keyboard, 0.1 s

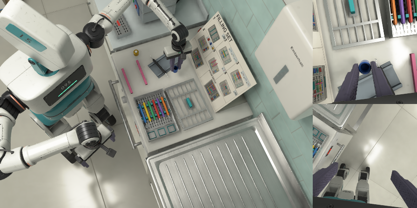R -182 1232 268, 0 100 0, -68 0 -73, 128. L 147 1484 767, 1 99 -15, -94 -5 -34, 29. Base. Camera 1576, 3 93 35, 100 -3 0

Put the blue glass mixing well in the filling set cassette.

L> a5 s26 x28
